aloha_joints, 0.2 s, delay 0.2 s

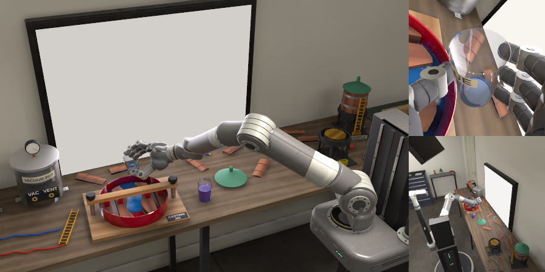R joints 27 54 -39 89 -27 -45 122, 623 -648 138, 72 -57 -40, -31 -78 55, 49, tips 0 -37 176, 30 33 178, 0 35 178, -30 34 178. Torso joints 680. Base. Camera 1022 939 1226, -35 -78 -51, -91 41 1
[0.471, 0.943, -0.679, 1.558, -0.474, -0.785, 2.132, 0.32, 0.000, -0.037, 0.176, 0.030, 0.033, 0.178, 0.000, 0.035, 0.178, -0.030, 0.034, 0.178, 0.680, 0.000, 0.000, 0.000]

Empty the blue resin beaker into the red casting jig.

[0.561, 0.878, -0.546, 1.558, -0.591, -0.739, 2.398, 0.22, 0.000, -0.027, 0.174, 0.030, 0.029, 0.177, 0.000, 0.029, 0.177, -0.030, 0.030, 0.177, 0.680, 0.000, 0.000, 0.000]
